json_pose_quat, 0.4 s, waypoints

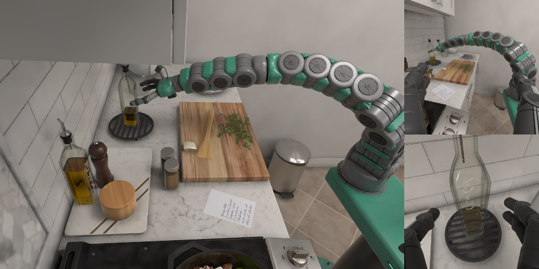R 891 -523 159, 85 -31 -44, -34 -94 0, 100, tips 0 -59 145, 12 57 147, -12 58 147. L 416 216 346, 9 -99 -7, -100 -9 1, 126, tips 0 75 145, 12 -74 147, -12 -74 147. Camera 867 348 707, -19 -74 -65, -98 19 8
{"right": {"position": [0.891, -0.523, 0.159], "rotation": [0.090, 0.835, -0.148, 0.523], "gripper": 0.100, "thumb": [0.000, -0.059, 0.145], "index": [0.012, 0.057, 0.147], "middle": [-0.012, 0.058, 0.147]}, "left": {"position": [0.416, 0.216, 0.346], "rotation": [0.463, 0.542, -0.491, 0.501], "gripper": 0.126, "thumb": [0.000, 0.075, 0.145], "index": [0.012, -0.074, 0.147], "middle": [-0.012, -0.074, 0.147]}}

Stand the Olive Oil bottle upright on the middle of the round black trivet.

{"right": {"position": [0.836, -0.501, 0.214], "rotation": [0.085, 0.862, -0.151, 0.476], "index": [0.012, 0.058, 0.147]}, "left": {"position": [0.416, 0.217, 0.346], "rotation": [0.462, 0.542, -0.491, 0.502]}}
